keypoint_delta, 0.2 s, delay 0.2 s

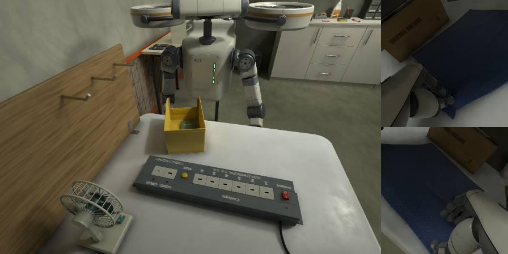R -78 888 661, 15 98 -12, -2 -12 -99, 42, tips 15 18 124, 21 76 125, 4 75 125, -12 76 122, -28 78 109. L 168 890 547, -20 98 3, 62 10 78, 0, tips 12 -49 122, 21 -46 124, 1 -53 126, -13 -47 122, -27 -49 110. Camera 1259, -2 62 78, 100 3 0

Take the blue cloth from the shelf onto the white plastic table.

R500502500500500495500500504t500500500i500500500r500500500l500500500 L500500500t508470483i497517492m503512493l500499500
